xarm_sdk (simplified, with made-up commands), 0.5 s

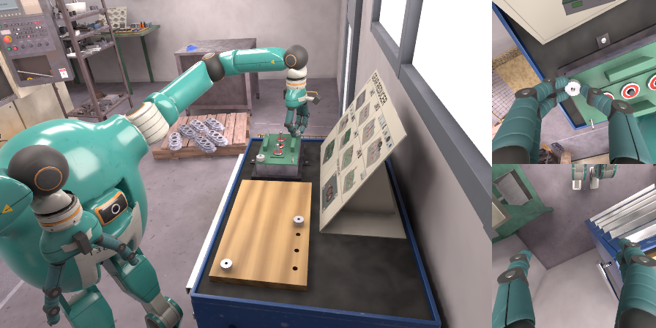R 367 -149 1073, 0 0 -100, 0 100 0, 126, tips 0 -75 146, 12 74 147, -12 74 147. L 351 591 1039, 0 0 -100, -3 -100 0, 15, tips 0 17 145, 12 -16 146, -12 -15 146. Base. Camera 842 -281 1534, -54 66 -52, 80 59 -8
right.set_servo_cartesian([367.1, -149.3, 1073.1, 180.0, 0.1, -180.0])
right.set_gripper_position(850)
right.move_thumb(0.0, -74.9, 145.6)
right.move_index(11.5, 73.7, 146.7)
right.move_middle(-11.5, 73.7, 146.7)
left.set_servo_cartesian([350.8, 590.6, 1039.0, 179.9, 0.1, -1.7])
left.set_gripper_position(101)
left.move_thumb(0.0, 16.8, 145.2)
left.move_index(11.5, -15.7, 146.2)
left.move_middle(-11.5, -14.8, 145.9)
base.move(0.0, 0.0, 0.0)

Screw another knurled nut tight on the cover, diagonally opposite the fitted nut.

right.set_servo_cartesian([367.1, -149.4, 1073.3, 180.0, 0.1, -180.0])
right.move_index(11.5, 73.6, 146.8)
right.move_middle(-11.5, 73.6, 146.8)
left.set_servo_cartesian([348.7, 591.5, 1040.0, 179.9, 0.0, -61.6])
left.set_gripper_position(0)
left.move_thumb(0.0, 8.8, 142.2)
left.move_index(11.5, -9.2, 144.2)
left.move_middle(-11.5, -8.8, 143.9)
